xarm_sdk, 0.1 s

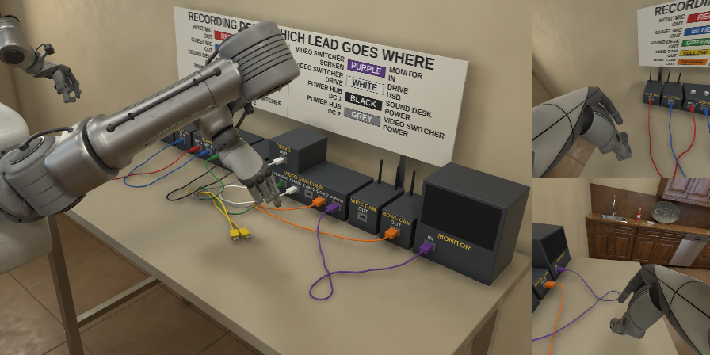R 525 -323 1037, 40 -15 -90, -36 -93 0, 19, tips 14 24 134, 16 72 135, 7 47 80, -11 43 71. L 496 439 1092, 27 -32 -91, -77 -64 0, 7, tips 17 -34 122, 18 -68 123, 7 -47 80, -11 -43 71. Base. Camera -236 -1012 1609, 65 61 -45, 68 -73 0
right.set_servo_cartesian([525.3, -322.7, 1036.6, -179.7, -25.4, -21.2])
right.set_gripper_position(156)
right.move_thumb(14.3, 24.5, 134.2)
right.move_index(16.5, 72.1, 135.2)
right.move_middle(7.2, 47.4, 79.7)
right.move_ring(-10.7, 43.4, 71.2)
left.set_servo_cartesian([495.7, 438.7, 1091.5, -180.0, -25.0, -49.9])
left.set_gripper_position(57)
left.move_thumb(17.0, -34.2, 122.1)
left.move_index(18.4, -67.8, 123.2)
left.move_middle(6.8, -46.9, 79.9)
left.move_ring(-10.6, -43.5, 70.9)
base.move(0.0, 0.0, 0.0)

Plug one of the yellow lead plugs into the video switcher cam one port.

right.set_servo_cartesian([530.1, -297.3, 1025.1, -179.8, -25.4, -36.2])
right.set_gripper_position(81)
right.move_thumb(15.3, 34.5, 132.2)
right.move_index(17.5, 65.1, 133.2)
right.move_middle(7.2, 47.4, 78.7)
right.move_ring(-10.7, 43.4, 70.2)
left.set_servo_cartesian([495.6, 438.7, 1091.5, -180.0, -25.0, -50.0])
left.set_gripper_position(55)
left.move_thumb(16.6, -34.2, 122.1)
left.move_index(18.3, -67.5, 123.1)
left.move_middle(6.8, -47.0, 80.1)
left.move_ring(-10.6, -43.5, 70.3)
base.move(0.0, 0.1, 0.0)
